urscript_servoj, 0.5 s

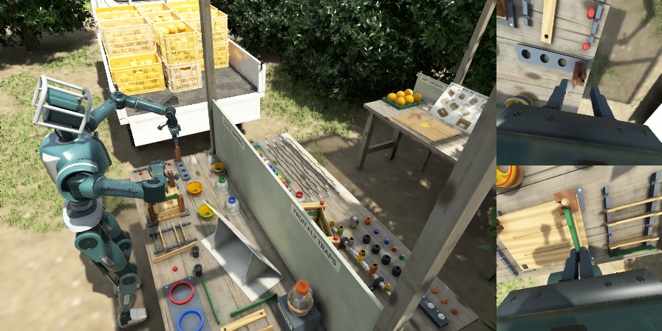R joints 91 36 -110 118 -98 73 83, 364 -115 146, -1 0 -100, -1 -100 0, 5. L joints 101 46 -122 73 -75 70 22, 545 355 174, 0 0 -100, 0 100 0, 44. Torso joints 491. Base. Camera 268 -1409 1297, 33 72 -61, 91 -41 0
servoj([1.5928, 0.6282, -1.9130, 2.0604, -1.7064, 1.2753, 1.4555]) # right
rq_move(244) # right
servoj([1.7626, 0.8114, -2.1213, 1.2739, -1.3125, 1.2223, 0.3801]) # left
rq_move(154) # left
set_torso([0.491])
set_base([0.000, 0.000, 0.0000])

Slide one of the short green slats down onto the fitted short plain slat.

servoj([1.5117, 0.6023, -1.9620, 2.0074, -1.7990, 1.2133, 1.4620]) # right
rq_move(255) # right
servoj([1.6710, 0.7673, -2.1496, 1.2053, -1.2950, 1.1319, 0.3617]) # left
set_torso([0.490])
set_base([0.000, 0.000, -0.0001])
